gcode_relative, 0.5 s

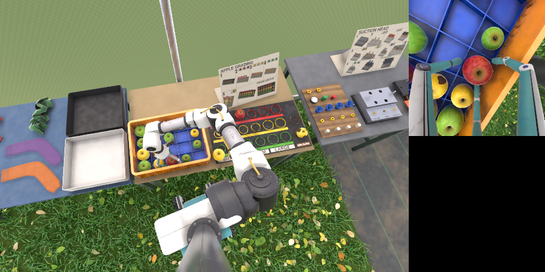R 381 45 56, -14 -16 -98, -97 22 11, 84, tips 0 -48 199, 42 24 200, -41 24 199. Base. Camera 29 -25 1253, 33 -14 -93, -39 -92 0

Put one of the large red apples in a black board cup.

G91 G1 X-0.1 Y-0.1 Z-1.6 A0.0 B0.0 C0.0 S72.3
M100 (thumb) 0.0 8.2 1.0
M100 (index) -7.0 -3.9 -0.1
M100 (middle) 7.2 -4.2 1.0
